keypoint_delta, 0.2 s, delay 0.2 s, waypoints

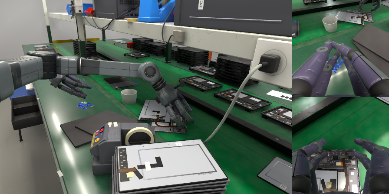R 181 438 807, 64 77 -8, -12 -1 -99, 80, tips 22 -50 176, 22 50 176, -22 50 176, -22 -50 176. L -323 392 995, 83 56 8, 10 0 -100, 0, tips 22 -20 173, 22 -34 189, -22 -11 187, -22 11 187. Camera 1239, 0 39 92, 100 -1 0

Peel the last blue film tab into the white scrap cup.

R508517498499500496500500505t500500500i500500500m500500500r500500500 L500500501500500498500500498t500478480i500511499m500500500r500500500
